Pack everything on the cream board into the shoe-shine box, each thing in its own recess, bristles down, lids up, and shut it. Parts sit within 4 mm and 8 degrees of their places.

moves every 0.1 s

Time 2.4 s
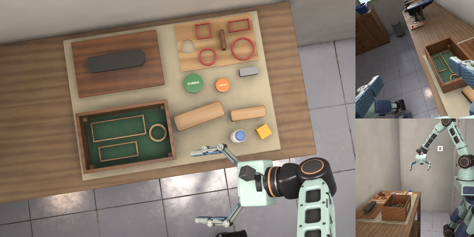C585 R511771236416553492494505600138e545674183

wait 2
B500499500
B501498500
B502497500
B502496500
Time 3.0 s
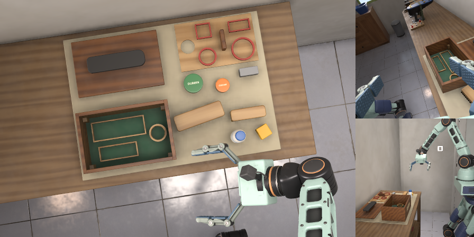C585 R511771237416553492494505600138e546674183

B502495500
B502494500
B503494500
B503493500
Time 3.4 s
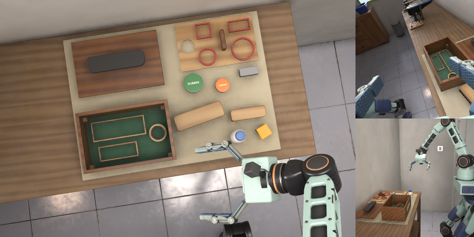C585 R513771239416553492494505600138e548674185

B504492500
B504492500
B504492500
B504491500
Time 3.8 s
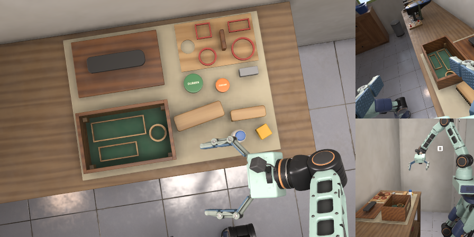C585 R516771241416553492494505600138e551674187

B504490500
B504490500
B505490500
B505491500
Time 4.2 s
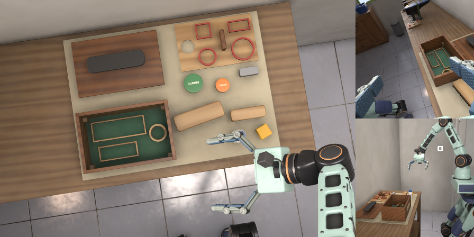C585 R520771244416553492494505600138e555674190

B504491501
B504491501
B504491500
B504492500
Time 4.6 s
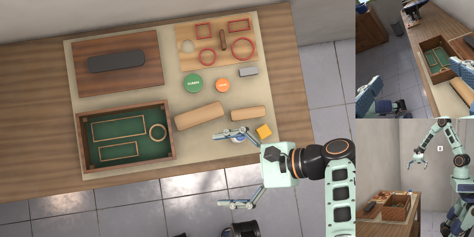C585 R524771246416553492494505600138e558674193

B504492500
B503492500
B503493500
B503494500
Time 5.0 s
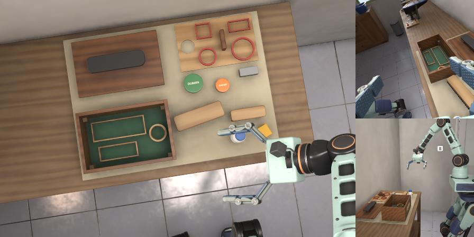C585 R527771249416553492494505600138e561674195

B503495500
B502496500
B501497500
B501497500
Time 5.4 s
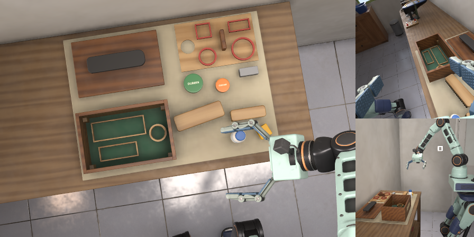C585 R528771250416553492494505600138e563674196

hold
hold
hold
hold
